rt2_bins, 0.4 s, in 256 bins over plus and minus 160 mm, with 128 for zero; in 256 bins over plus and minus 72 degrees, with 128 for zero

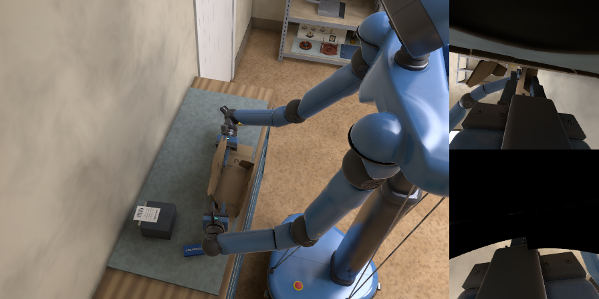R 531 -86 46, -5 94 -34, -100 -6 -3, 7. L 493 124 48, 16 -90 -39, 98 18 1, 31. Base. Camera 279 836 1336, 16 -60 -78, -97 -26 0

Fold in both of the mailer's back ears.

0 127 128 128 128 128 131 255 123 95 124 128 128 130 173 128 128 128
